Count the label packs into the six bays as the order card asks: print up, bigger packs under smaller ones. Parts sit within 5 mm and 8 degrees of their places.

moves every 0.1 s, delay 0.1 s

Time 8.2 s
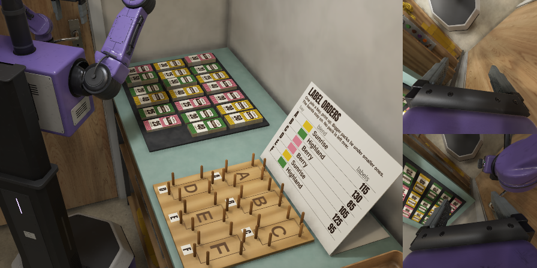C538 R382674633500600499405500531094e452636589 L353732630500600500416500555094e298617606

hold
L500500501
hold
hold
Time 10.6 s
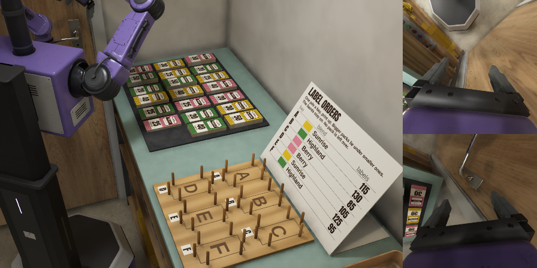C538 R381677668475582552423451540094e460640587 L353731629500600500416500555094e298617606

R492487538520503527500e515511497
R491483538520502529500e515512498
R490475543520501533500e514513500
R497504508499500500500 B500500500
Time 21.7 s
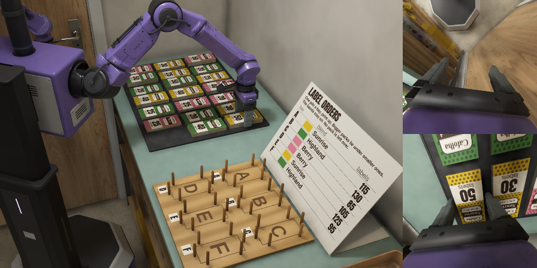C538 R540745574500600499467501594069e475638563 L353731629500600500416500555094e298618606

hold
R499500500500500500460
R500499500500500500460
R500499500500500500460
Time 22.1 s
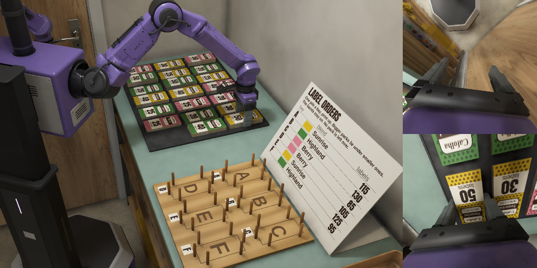C538 R540745574500600499467501594057e475638563 L353731629500600500416500555094e298618606

R500499500500500500490
R500498500500500500490
R500490500500500500490
R500479499
R499463493
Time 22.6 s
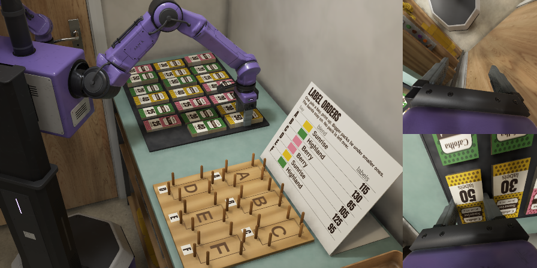C538 R540743574500600500467501594057e474637563 L353731629500600500416500555094e298618606

R498452484
R497450467
R495456451e480479486
R494470437e484485493
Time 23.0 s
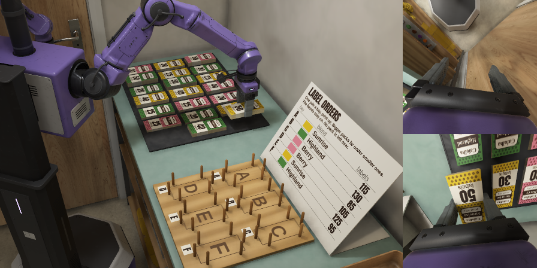C538 R539728566501600500467500594057e468629558 L353731629500600500416500555094e298618606

R494481430e489492502
R494491427e497499505
R495496426e503504504
R494499425e509507500
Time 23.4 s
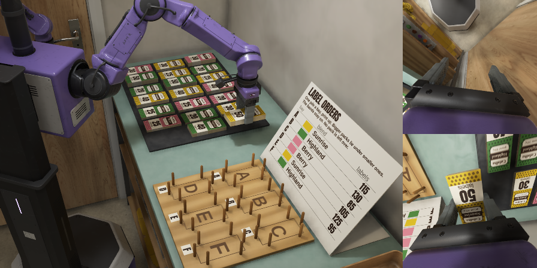C538 R538723544500600500467500594057e465628558 L353731629500600500416500555094e298618606

R494500425e513508494
R494500424e516510491
R494501426e518511485
R495503430e520514485
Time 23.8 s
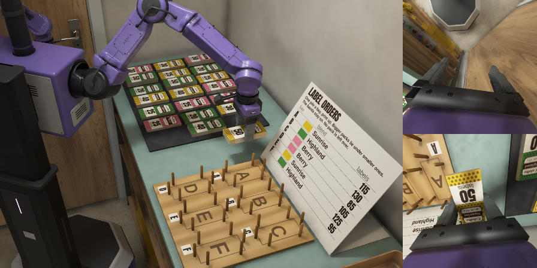C538 R536724522500600500467500594057e468629556 L353731629500600500416500555094e298618606

R495505437e519513481
R496508451e516512484
R497509466e513511489
R498509482e510510498
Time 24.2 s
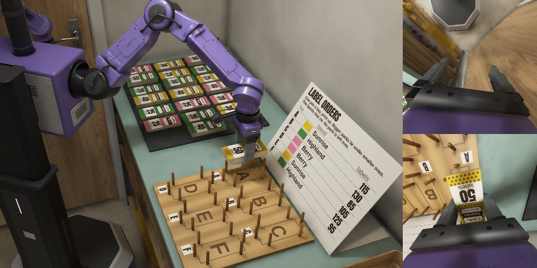C538 R535726502500600500467500594057e475634550 L353731628500600500416500555094e298618606

R499506492e508509503
hold
R500501500
hold
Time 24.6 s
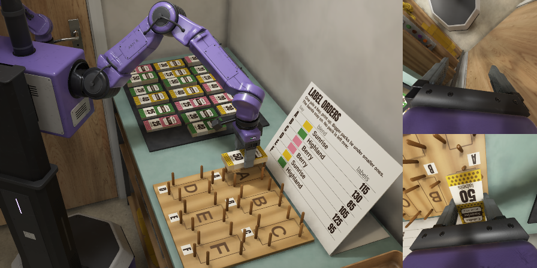C538 R534728500500600499467501594057e477636550 L353731629500600500416500555094e298618606

hold
R501503500
R502507500
R502513500
R501518500
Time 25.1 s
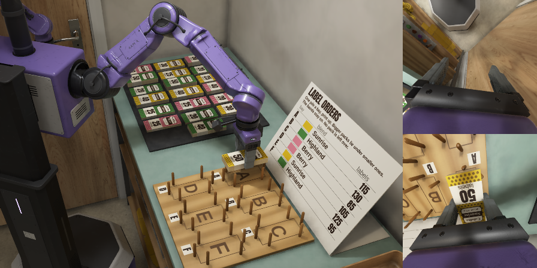C538 R535729500500600499467501594057e478637550 L353731629500600500416500555094e298618606

R500522500
R499524500
R500524500
R500523500
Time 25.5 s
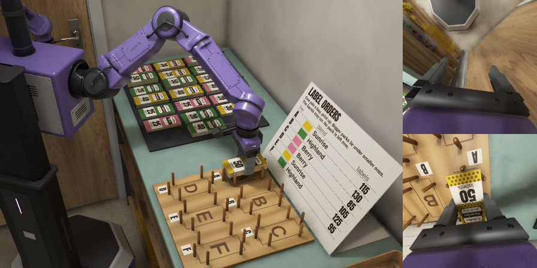C538 R535737500500600499467501594057e481640549 L353731629500600500416500555094e298618606

R500520500
R500516500
R499511500
R499507500500500500512
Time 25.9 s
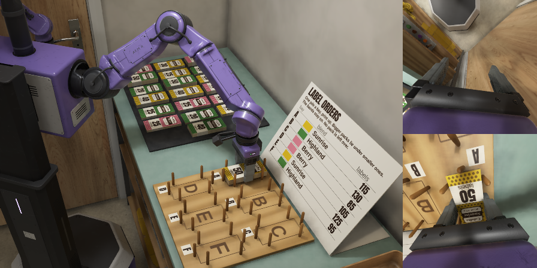C538 R535743500500600499467501594057e482642548 L353731629500600500416500555094e298618606

hold
hold
hold
R500498500
R500490500
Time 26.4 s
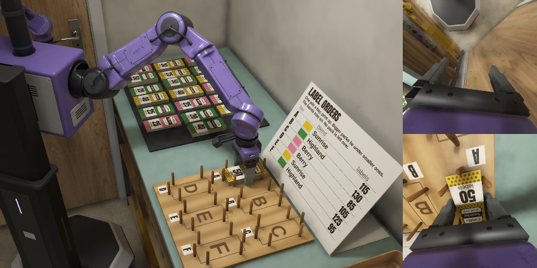C538 R535744500500600499467501594069e483643547 L353731629500600500416500555094e298618606

R500479501e494493507
R498464506
R494453514
R487454530
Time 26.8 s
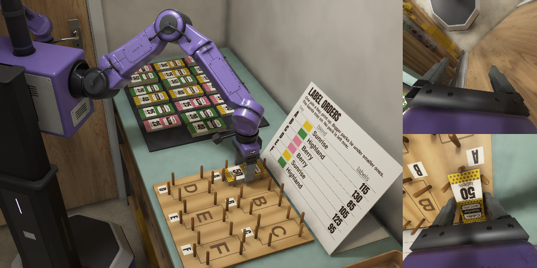C538 R535737500500600499467501594069e479639551 L353731628500600500416500555094e298618606

R480462545
R476476558
R474486564e463484544
R473495566e463489544
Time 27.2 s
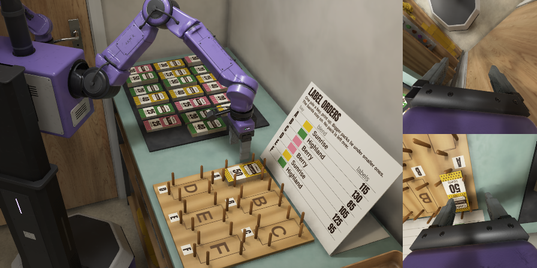C538 R529725514501600499467501594069e468631562 L353731629500600500416500555094e298618606

R472499567e462492542
R471502567e460494538
R472502567e459496535
R472503567e458498532
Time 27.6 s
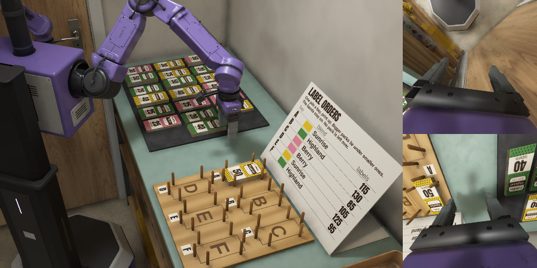C538 R521724535501600499467501594069e455629575 L353731629500600500416500555094e298618606

R472502568e457500530
R472503568e457501527
R471502567e457503524
R471503567e458504521
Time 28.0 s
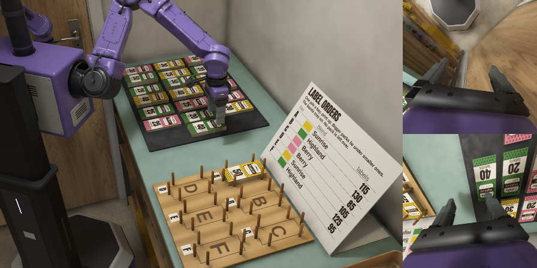C538 R512725557501600499467501594069e441629585 L353731629500600500416500555094e298618606

R471502567e459506518
R472503567
R472503567e467500504
R472503567e475493494
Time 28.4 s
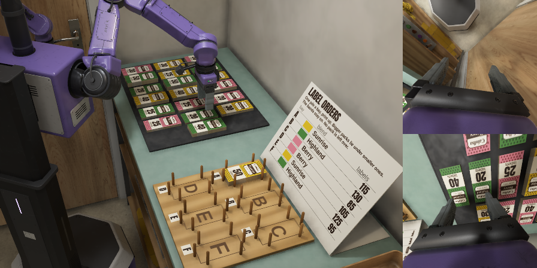C538 R503726578501600499467501595069e428631590 L353731629500600500416500555094e298618606

R472503567e483488486
R472504567e491487485
R473506567e498491488
R474512565e504495494
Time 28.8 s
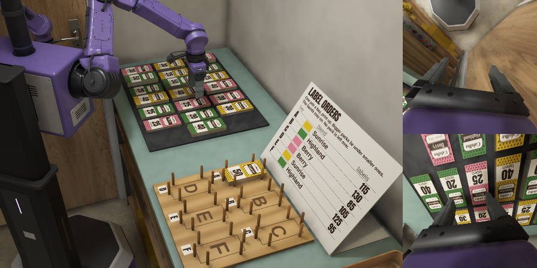C538 R494727599500600499467501595069e424628587 L353731629500600500416500555094e298618606

R476518559e508502502
R482523544e509506507
R488523528
R494518514
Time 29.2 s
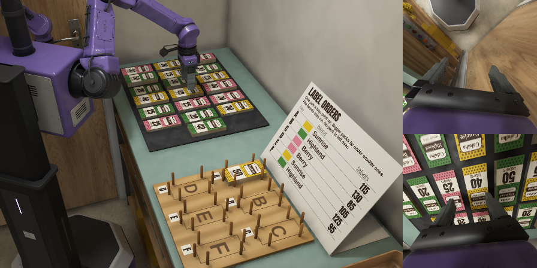C538 R488732617500600499467501594069e426629588 L353731629500600500416500555094e298618606

R497512506
hold
hold
hold
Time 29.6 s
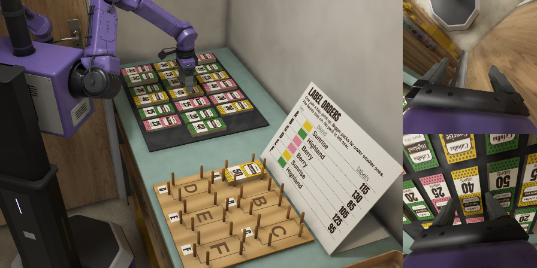C538 R487736619500600499467501594069e427630589 L353731629500600500416500555094e298618606

hold
R499505500
R499511499
R499516499
R500517500
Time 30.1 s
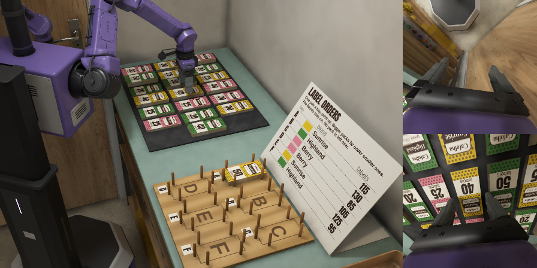C538 R486738619500600500467500595069e428631590 L353731629500600500416500555094e298618606

R500517500
R500516500
R500512500
R500508500
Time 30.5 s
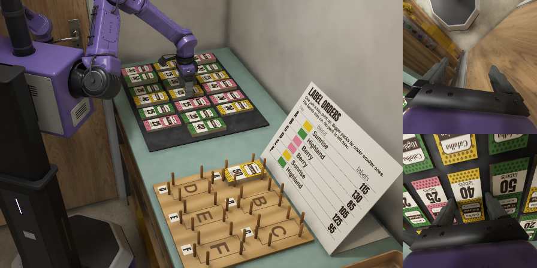C538 R486744619500600499467500594069e430633592 L353731629500600500416500555094e298618606

hold
hold
hold
R500500500500500500460
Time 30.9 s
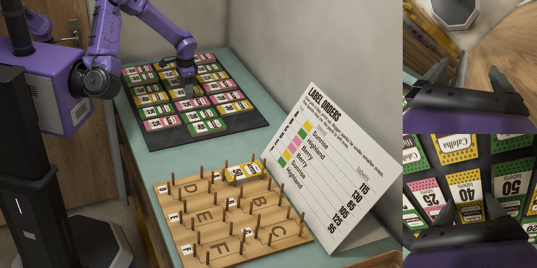C538 R486745619500600499467500594069e431633592 L353731629500600500416500555094e298618606

R500500500500500500460
R500500500500500500460
R500500500500500500490
R500498500500500500490
R500490500500500500490
R500479499
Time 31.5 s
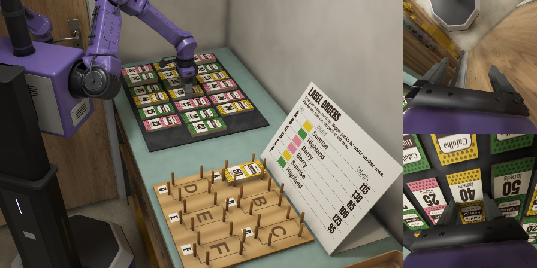C538 R486745619500600499467500594057e430633592 L353731629500600500416500555094e298618606

R502464493
R505453484e484481480
R512451470
R517457457
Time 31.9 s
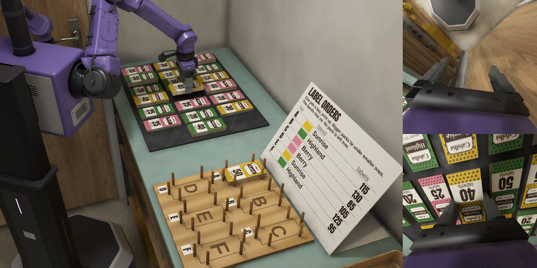C538 R487734616500600500467500594057e426627586 L353731629500600500416500555094e298618606

R523469445
R525481438
R527490435
R527496434
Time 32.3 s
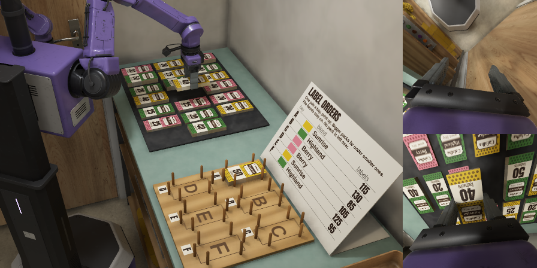C538 R493724602500600500467500594057e427623579 L353731629500600500416500555094e298618606

R527499433e521493481
R527500433e522496483
R527500433e522500490
R527500433e524501492
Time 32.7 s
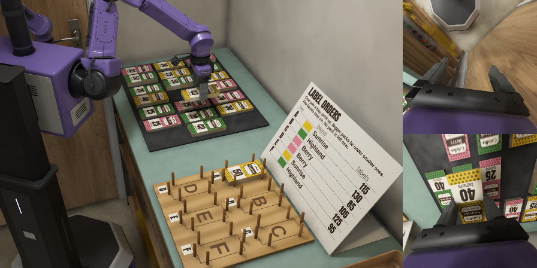C538 R503723579500600500467500594057e436619571 L353731629500600500416500555094e298618606

R526501432e526504497
R527501432e529504493
R527501432e532507493
R528500433e534508490
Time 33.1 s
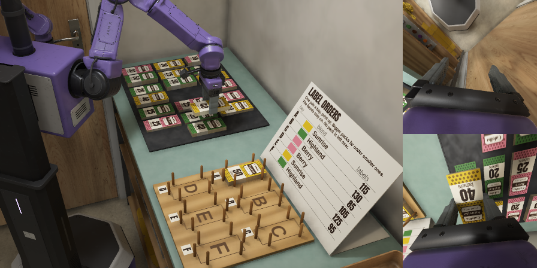C538 R510723560500600500467500594057e442620569 L353731629500600500416500555094e298618606

R527500433e535508484
R527500433e537510483
R527500432e538512481
R527500432e539515479
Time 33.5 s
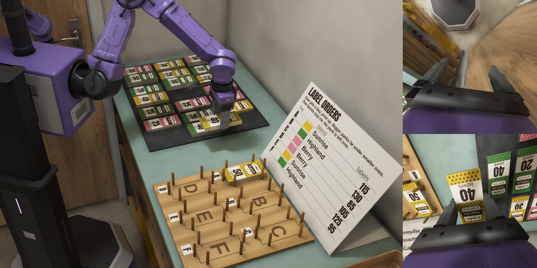C538 R520723537500600500467500594057e456623563 L353731629500600500416500555094e298618606

R527501432e540519480
R527502433e539520475
R526504436e538523476
R524505441e535524476
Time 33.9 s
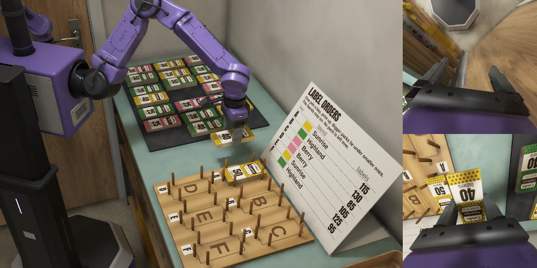C538 R528724515499600500467500594057e469629555 L353731629500600500416500555094e298618606

R519508454e528522480
R513509467e520517484
R507508482
R503506491
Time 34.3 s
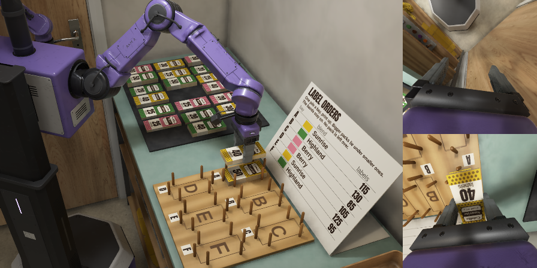C538 R534726502500600500467500594057e475634550 L353731628500600500416500555094e298618606

hold
hold
hold
hold
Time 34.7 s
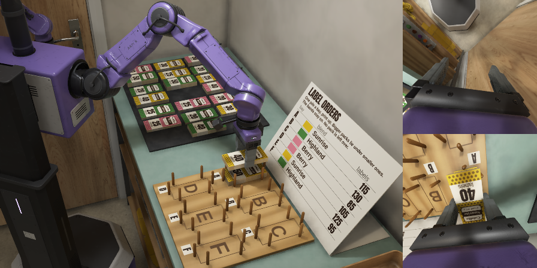C538 R535727500500600499467501594057e477636549 L353731629500600500416500555094e298618606

R500503500
R500507501
R500513501
R500517501500499500500
R500520500
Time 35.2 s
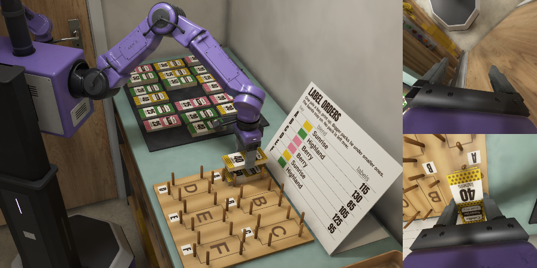C538 R535730500500600499467501594057e478637548 L353731629500600500416500555094e298618606

R500521499
R500519500
R500515500
R500511500
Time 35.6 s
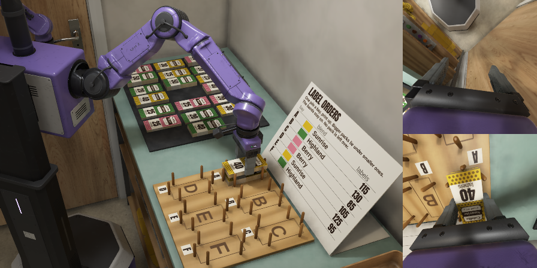C538 R535736500500600500466500594057e480639547 L353731629500600500416500555094e298618606

R500506500500500500512
R500503500
hold
hold
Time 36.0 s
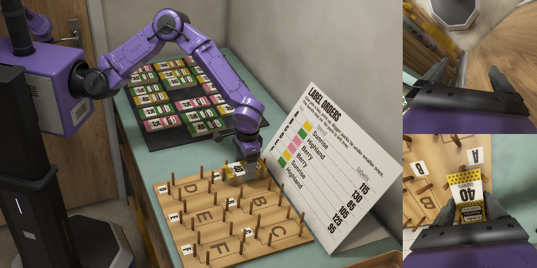C538 R535739500500600499466500594069e481640547 L353731629500600500416500555094e298618606

R500499500
R499490500
R499480502
R497468513
R496462527
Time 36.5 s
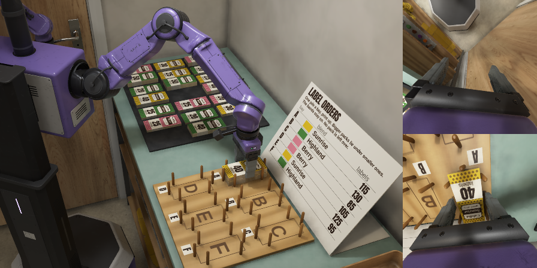C538 R535736500500600500466500594069e480639547 L353731629500600500416500555094e298618606

R493466546e475481534
R491474561e472483541
R489486571e472488545
R489494574
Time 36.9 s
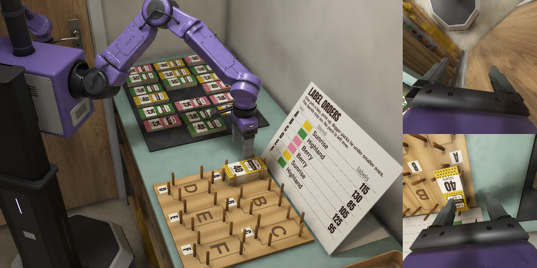C538 R533725517500600499466501594069e470632560 L353731629500600500416500555094e298618606

R489499575
R489501575
R488502576e472499536
R488502577e472502535
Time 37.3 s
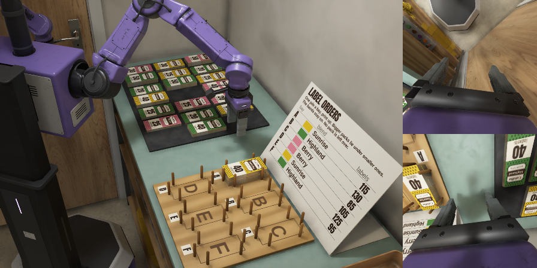C538 R529724541500600499467501594069e461630572 L353731629500600500416500555094e298618606

R488502577e473504534
R488502576
R488502576
R489502576
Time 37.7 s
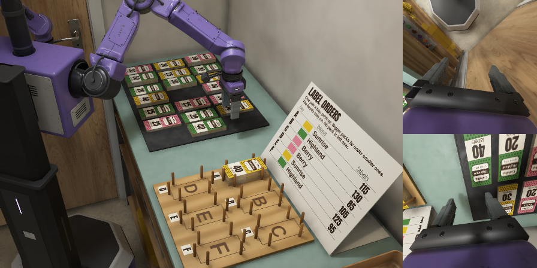C538 R526725565500600499466501594069e453632582 L353731629500600500416500555094e298618606

R489502576e479510524
R489502576
R488502576
R488502577
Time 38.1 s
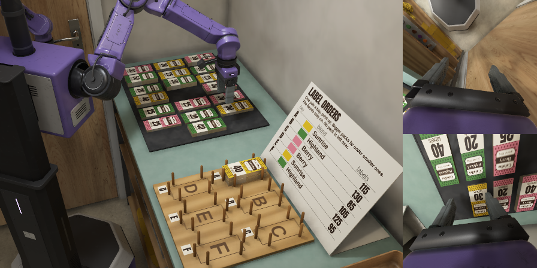C538 R522726589500600499466501594069e446635590 L353731629500600500416500555094e298618606

R488502576e488515520
R489502576
R489502575
R489503576
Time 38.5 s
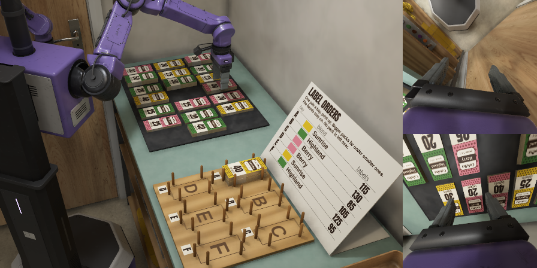C538 R519726613500600499467501594069e443640596 L353731629500600500416500555094e298618606

R489504575e501523517
R489507574
R489514570
R491520563
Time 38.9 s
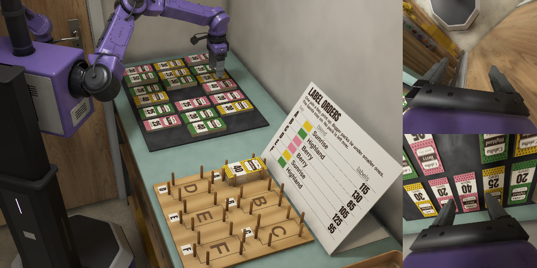C538 R515728637500600499466501594069e444648601 L353731629500600500416500555094e298618606

R493524546
R496524528
R499518513501501499500
R500511505
